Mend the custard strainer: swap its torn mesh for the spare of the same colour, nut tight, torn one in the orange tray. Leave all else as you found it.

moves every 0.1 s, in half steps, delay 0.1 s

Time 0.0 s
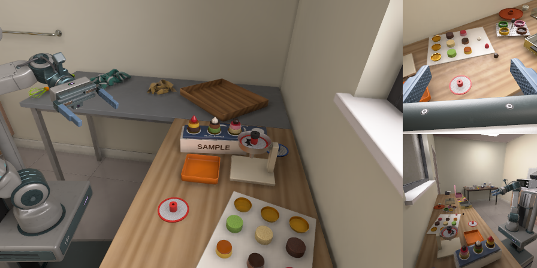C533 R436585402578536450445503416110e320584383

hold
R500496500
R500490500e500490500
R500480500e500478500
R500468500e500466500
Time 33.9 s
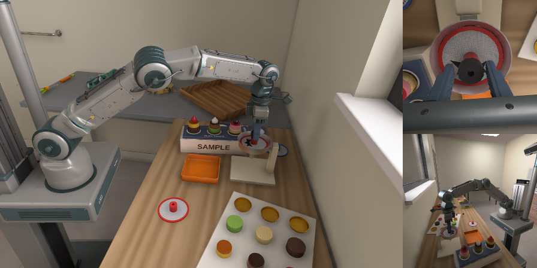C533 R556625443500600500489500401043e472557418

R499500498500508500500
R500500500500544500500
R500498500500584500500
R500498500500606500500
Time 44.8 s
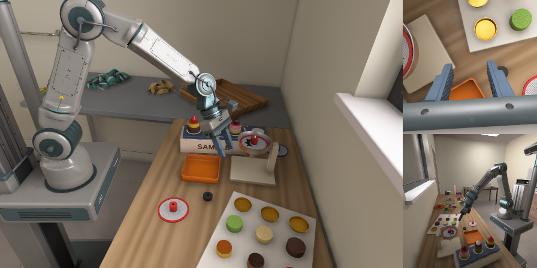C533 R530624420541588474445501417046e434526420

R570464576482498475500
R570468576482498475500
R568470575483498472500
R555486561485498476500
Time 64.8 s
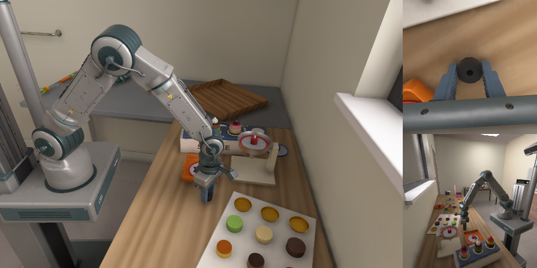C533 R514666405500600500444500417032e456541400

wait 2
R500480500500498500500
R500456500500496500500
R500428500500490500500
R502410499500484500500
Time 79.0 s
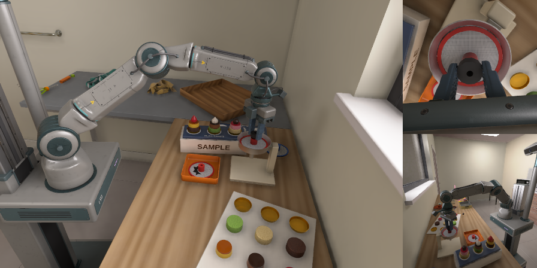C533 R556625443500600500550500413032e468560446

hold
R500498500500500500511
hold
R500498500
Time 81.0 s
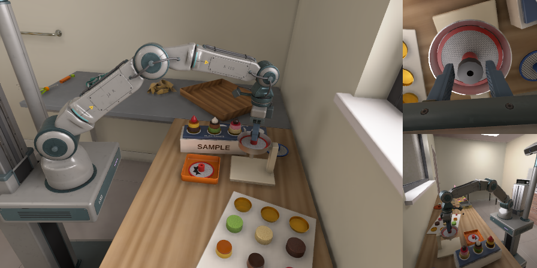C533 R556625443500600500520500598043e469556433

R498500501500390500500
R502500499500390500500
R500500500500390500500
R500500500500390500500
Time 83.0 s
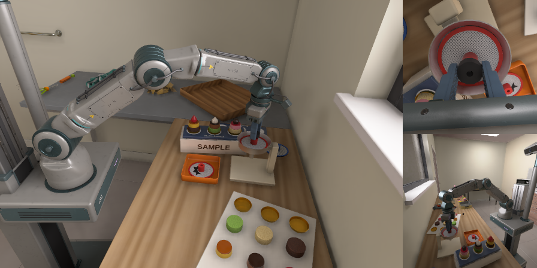C533 R556625443500600500449500414032e472557419

R500500500500544500500
R500500500500584500500
R500500500500606500500
R500500500500610500500
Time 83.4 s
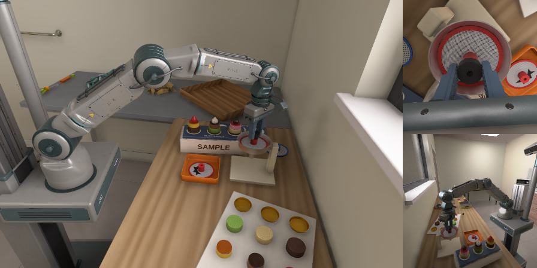C533 R556625443500600500419500441032e471556421

R500500500500610500500
R500500500500610500500
R500500500500610500500
R500500500500610500500
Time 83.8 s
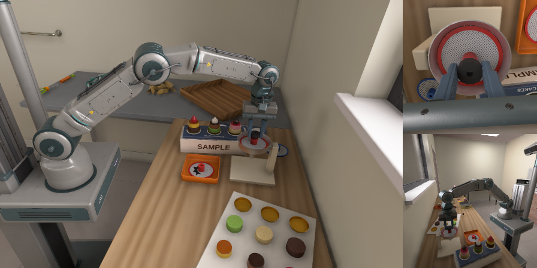C533 R556625443500600500402500518032e470556425

R500500500500610500500
R500500500500610500500
R500500500500610500500
R500500500500610500500
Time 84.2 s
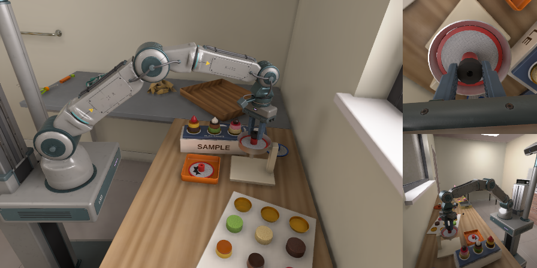C533 R556625443500600500444500583032e470556428

R500500500500610500500e497502528
R499500498500610500500
R499500498500610500500
R499500498500610500500
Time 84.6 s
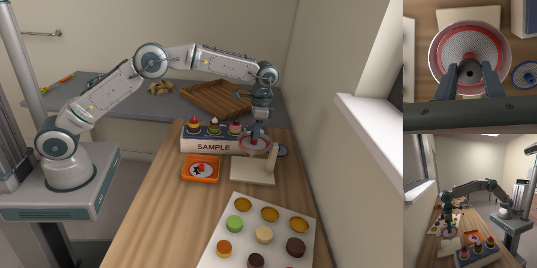C533 R556625443500600500521500598032e469556433

R500500500500610500500
R500500500500610500500
R500500500500610500500
R500500500500610500500
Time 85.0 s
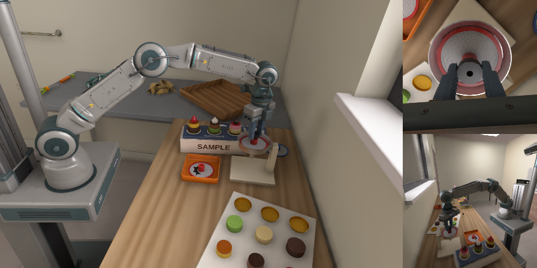C533 R556625443500600500585500552032e469557437

R500498500500610500500
R500498500500610500500
R500498500500610500500
R499498498500610500500
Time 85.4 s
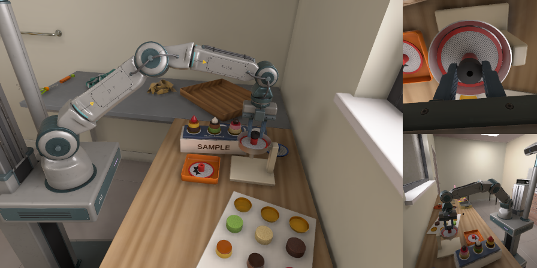C533 R556625443500600500597500475032e468558441

R499498498500612500500
R499498498500604500500
R500498500500566500500
hold
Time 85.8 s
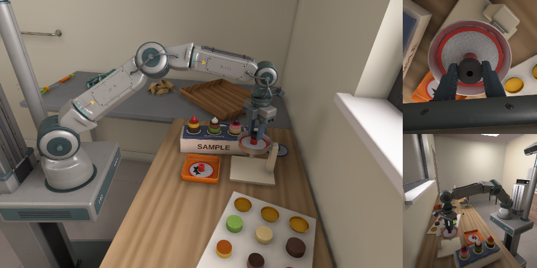C533 R556625443500600500553500415032e468560445

R500498500500504500500
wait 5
R499496498
hold
hold
R499496498500500500511
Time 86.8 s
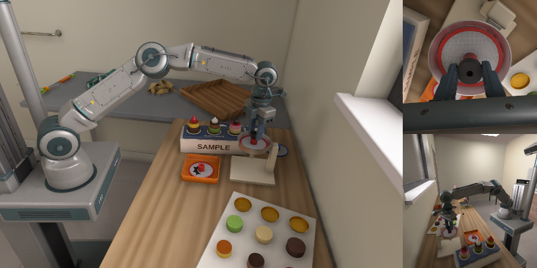C533 R556625443500600500549500413032e468560445

hold
hold
hold
R500502500500476500500
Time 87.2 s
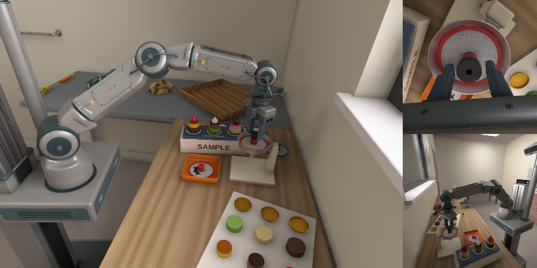C533 R556625443500600500549500413043e468560445

R500500500500432500500
R500500500500402500500
R500500500500392500500
R500500500500390500500e501496488
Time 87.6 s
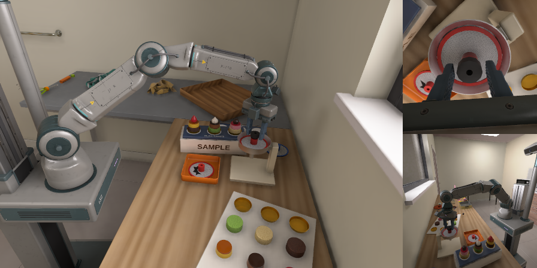C533 R556625443500600500580500440043e468559443

R500500500500390500500
R498500501500390500500
R500500500500390500500
R500500500500390500500
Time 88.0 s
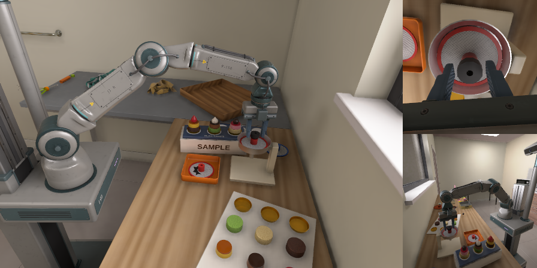C533 R556625443500600500599500516043e468558440

R500500500500390500500
R499498498498390501500
R500498500498390501500
R500500500500390500500
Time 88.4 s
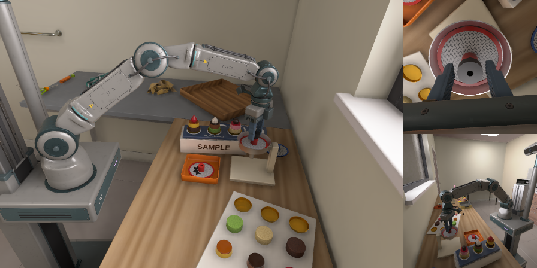C533 R556625443500600500565500576043e469556436

R500502500501390502500
R499500498500390500500
R500500500500390500500
R498500501500390500500
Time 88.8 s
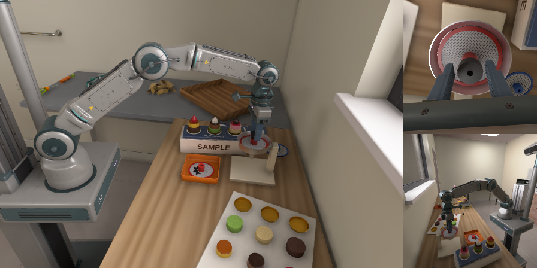C533 R556625443500600500480500598043e469556431

R500500500500390500500
R500500500500390500500
R500500500500390500500
R500500500500390500500
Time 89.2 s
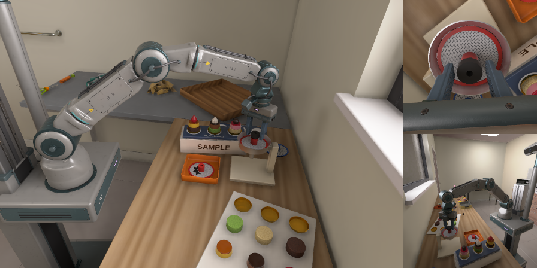C533 R556625443500600500415500553043e470555427

R500500500500390500500
R500500500500390500500
R500500500500390500500
R500500500500390500500
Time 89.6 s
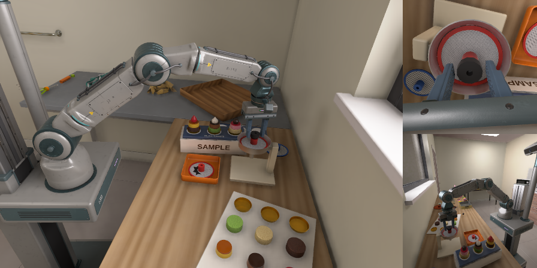C533 R556625443500600500401500486043e471556423

R500500500500390500500
R500500500500414500500
R500500500500456500500
hold
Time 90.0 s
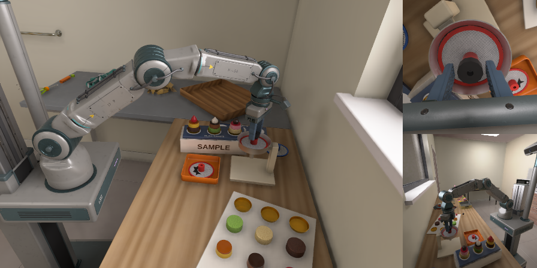C533 R556625443500600500445500417043e472557419

hold
R500500500500500500460
R500500500500500500460
R500498500500500500460
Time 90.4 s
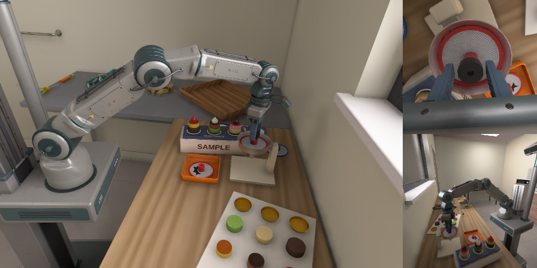C533 R556625443500600500450500414040e472557419

hold
R500498500500526500500
R500500500500568500500
R500500500500598500500
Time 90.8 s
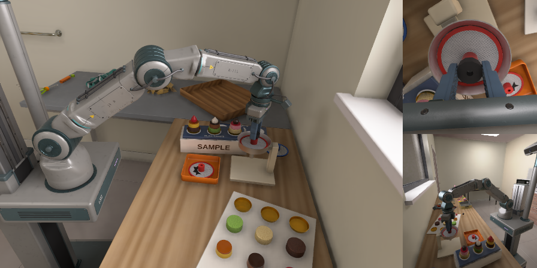C533 R556625443500600500444500417032e472557419

R500500500500608500500e494496527
R500500500500610500500
R499498498500610500500
R499498498500610500500
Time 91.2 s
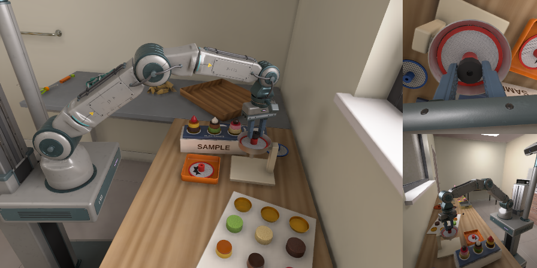C533 R556625443500600500403500478032e471556424

R499498498500610500500
R499498498500610500500
R499498498498610501500
R499498498498610501500
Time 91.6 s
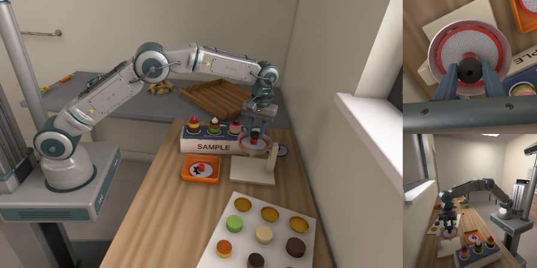C533 R556625443500600500411500546032e470556428

R499498498498610501500
R497498499498610501500
R497498499498610501500
R497498499498610501500
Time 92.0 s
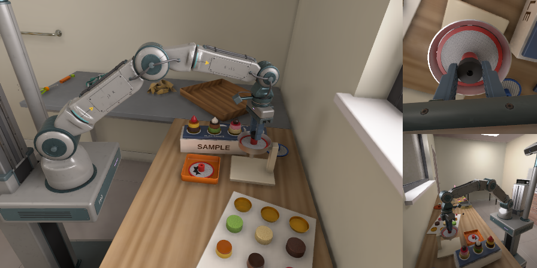C533 R556625443500600500481500598032e469556432

R497498499498610501500
R497498499500610500500
R499498498500610500500
R499498498500610500500
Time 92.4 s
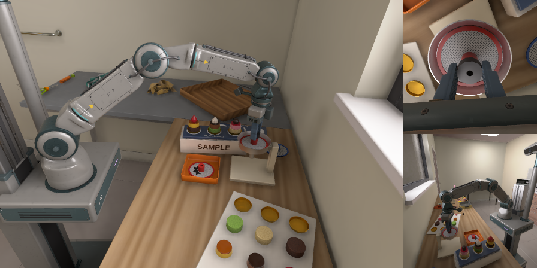C533 R556625443500600500558500582032e469556436

R499498498500612500500
R500498500500612500500
R500498500500610500500
R500498500500610500500
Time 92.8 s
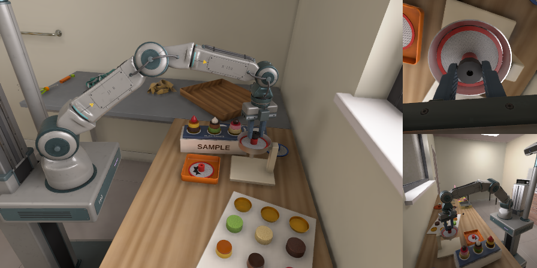C533 R556625443500600500599500514032e468558440

R500498500500610500500
R500498500500610500500
R500498500500610500500e500512524
R500498500500586500500
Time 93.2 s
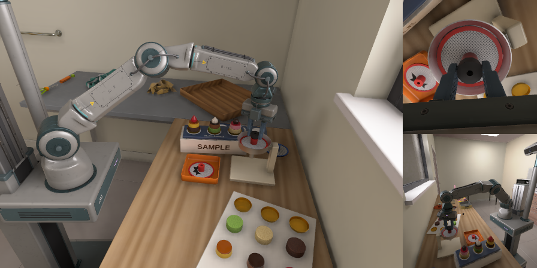C533 R556625443500600500585500447032e468559443

R502498499500542500500
R502498499500512500500
hold
hold
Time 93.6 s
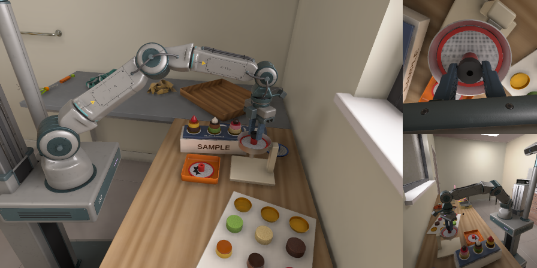C533 R556625443500600500549500413032e468561446

R499498498500498500511
hold
hold
R500500500
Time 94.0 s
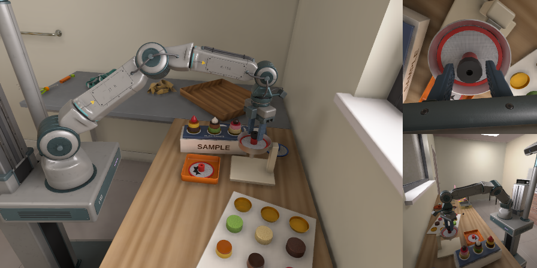C533 R556625443500600500549500413043e468561446

R500500500500476500500
R500500500500434500500
R499500498500402500500
R500500500500390500500
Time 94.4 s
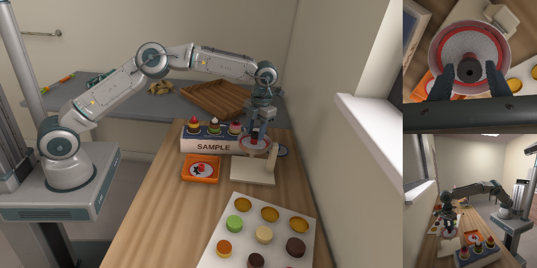C533 R556625443500600500567500425043e468560445

R500500500500390500500
R500500500500390500500
R500500500500390500500
R500500500501390502500
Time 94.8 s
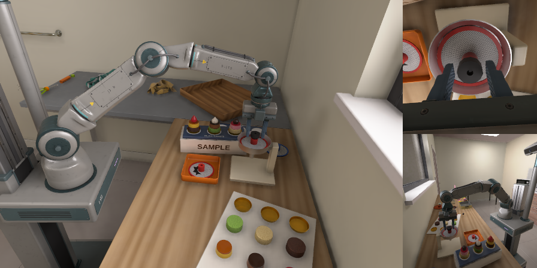C533 R556625443500600500600500496043e468558441

R500500500501390502500
R500500500500390500500
R500500500500390500500
R500498500500390500500
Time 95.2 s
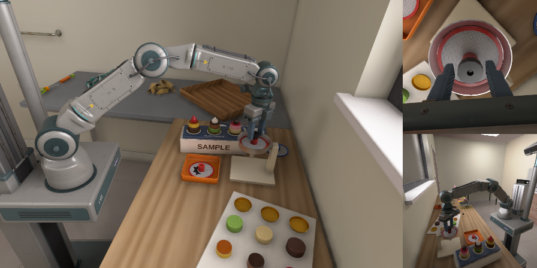C533 R556625443500600500572500569043e469557436

R500500500500390500500
R498500501500390500500
R498500501500390500500
R500500500500390500500e503500488
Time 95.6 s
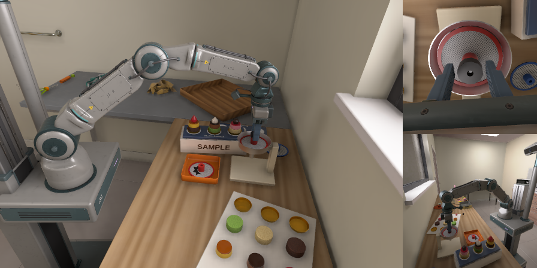C533 R556625443500600500510500600043e469556432

R500500500500390500500
R500500500500390500500
R500500500500390500500
R500500500500390500500
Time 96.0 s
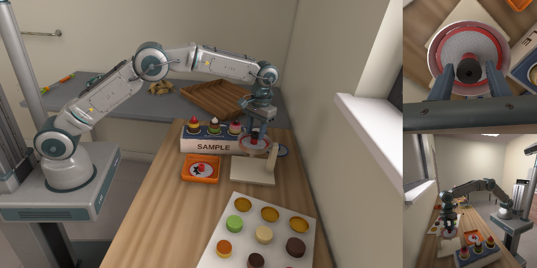C533 R556625443500600500428500569043e470556429

R501500502500390500500
R500500500500390500500
R499500498500390500500
R498500501500390500500
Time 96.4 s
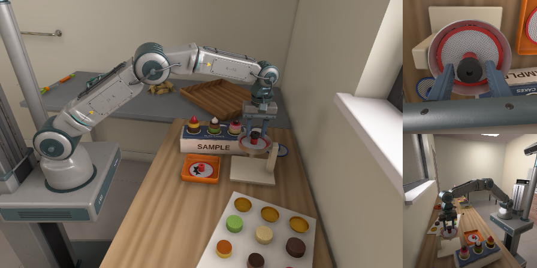C533 R556625443500600500400500506043e471556424

R500500500500390500500
R500500500500390500500
R500500500500414500500
R500500500500456500500
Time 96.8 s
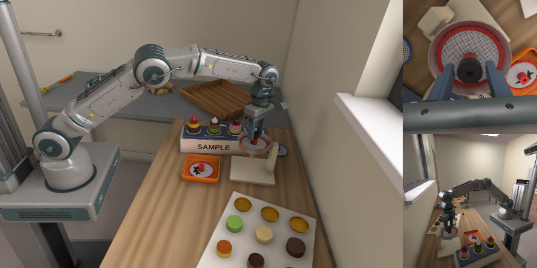C533 R556625443500600500434500425043e471557420

hold
hold
R500498500500502500460
R500498500500500500460
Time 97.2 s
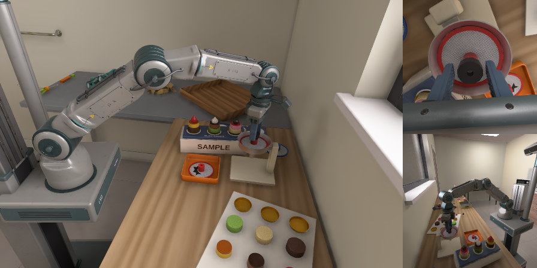C533 R556625443500600500450500414043e472557419

R500500500500500500468
hold
R500500500500524500500
R500500500500568500500
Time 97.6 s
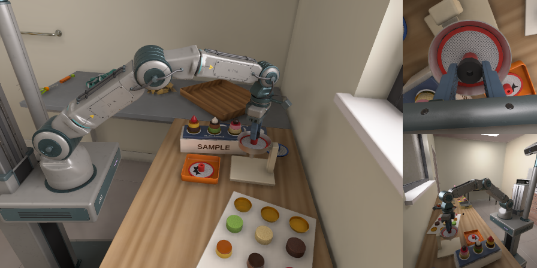C533 R556625443500600500450500414032e472557419

R500502500500598500500
R500502500500608500500
R500502500500610500500
R500502500500610500500
